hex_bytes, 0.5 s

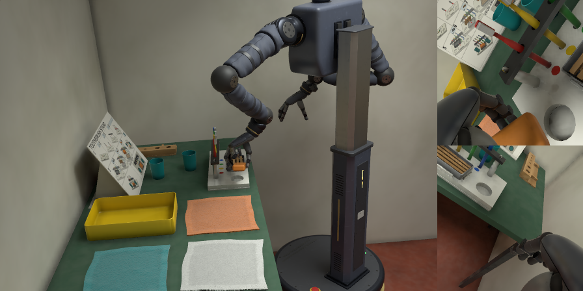R 303 766 2128, 0 100 0, -100 0 7, 96, tips 15 -12 123, 21 106 124, 4 106 125, -13 107 122, -28 104 102. L 24 804 1730, -4 95 -30, 99 0 -14, 45, tips 15 -16 124, 23 -76 125, 6 -76 125, -10 -43 56, -22 -42 51. Base. Camera 906, -3 38 92, 100 7 0

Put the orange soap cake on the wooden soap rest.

800800800800800800000800800800800800800800800800800800800800800800B2E7B97467E08C7735AEA800800800800800800800800800800800800800800800800800800
